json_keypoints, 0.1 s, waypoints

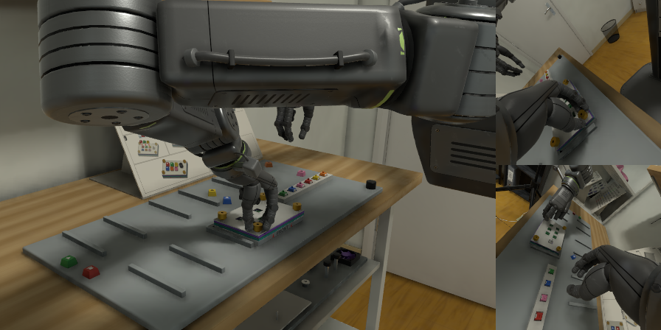R 442 -128 139, 0 0 -100, 35 94 0, 21, tips 12 22 105, 20 56 105, 5 56 105, -8 34 56, -18 33 50. L 355 117 49, 0 0 -100, 9 100 0, 10, tips 6 -28 105, 25 -47 105, 10 -53 105, -8 -34 56, -18 -34 49. Base. Camera -41 673 361, 58 -76 -30, -79 -61 3
{"right": {"points": [441.9, -128.6, 259.0, 435.0, -147.7, 139.0, 449.5, -109.2, 139.0], "thumb": [12.4, 22.4, 104.7], "index": [19.6, 55.9, 105.4], "middle": [5.1, 56.4, 105.4], "ring": [-8.0, 34.2, 55.7], "little": [-17.9, 32.6, 50.0]}, "left": {"points": [355.2, 117.0, 168.8, 356.5, 131.8, 48.8, 353.9, 102.2, 48.8], "thumb": [5.6, -27.5, 104.9], "index": [24.6, -46.6, 105.2], "middle": [9.7, -53.1, 105.1], "ring": [-8.3, -34.4, 55.8], "little": [-18.0, -33.9, 49.4]}, "base": [0.0, 0.0, 0.000]}

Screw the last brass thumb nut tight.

{"right": {"points": [441.7, -127.9, 258.5, 434.8, -146.9, 138.4, 449.2, -108.6, 138.5], "thumb": [11.9, 20.9, 105.0], "index": [20.5, 56.4, 104.6], "middle": [6.0, 56.7, 105.4], "little": [-17.2, 32.0, 49.6]}, "left": {"points": [355.4, 117.4, 168.7, 357.1, 136.1, 48.7, 353.7, 98.7, 48.7], "thumb": [13.0, -22.9, 104.9], "index": [20.8, -54.7, 105.2], "middle": [1.6, -52.1, 105.2], "ring": [-8.3, -34.4, 55.0], "little": [-17.4, -33.9, 48.6]}, "base": [0.9, 1.1, -0.001]}
